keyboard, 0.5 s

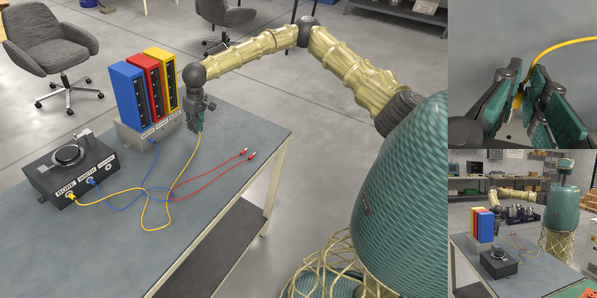R -88 738 913, -3 100 3, -65 1 -76, 13. Camera 804, 2 68 73, 100 -4 0

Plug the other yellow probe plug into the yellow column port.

> a16 f8 w13 q4 x13
